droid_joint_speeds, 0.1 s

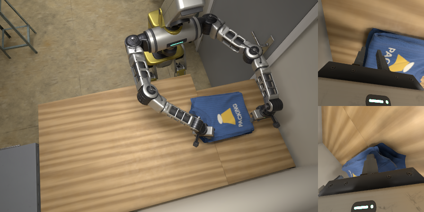R joints 93 9 -117 60 -64 37 73, 605 28 62, 29 46 -84, -45 -71 -54, 0. L joints 95 27 -109 39 -74 81 1, 615 310 105, 3 0 -100, -16 -99 -1, 32. Torso joints 375. Base. Camera 748 -375 1223, -34 16 -93, 36 93 3

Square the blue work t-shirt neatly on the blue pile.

[0.01, 0.01, -0.01, 0.03, -0.01, -0.01, 0.02, 1.00, 0.07, 0.04, 0.01, 0.44, -0.06, -0.08, 0.13, 0.80, 0.000, 0.000, 0.000, 0.00]
